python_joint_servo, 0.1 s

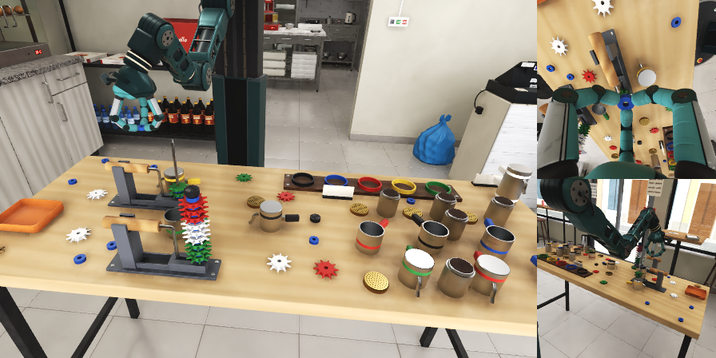R joints -7 48 83 -26 -98 -150, 632 20 210, 0 -1 -100, -82 57 -1, 19, tips 0 -19 135, 15 8 136, -15 8 136. Torso joints 711. Base. Camera 1271 542 521, -83 -23 -51, -28 96 3
arm.servo_j([-0.126, 0.839, 1.454, -0.456, -1.715, -2.610])
arm.gripper.move(0.019)
arm.move_thumb(0.000, -0.019, 0.135)
arm.move_index(0.015, 0.008, 0.136)
arm.move_middle(-0.015, 0.008, 0.136)
torso.move(0.711)
base.move(0.000, 0.000, 0.000)

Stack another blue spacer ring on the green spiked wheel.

arm.servo_j([-0.223, 0.926, 1.340, -0.507, -1.731, -2.525])
arm.gripper.move(0.004)
arm.move_thumb(0.000, -0.016, 0.133)
arm.move_index(0.008, 0.005, 0.131)
arm.move_middle(-0.008, 0.005, 0.131)
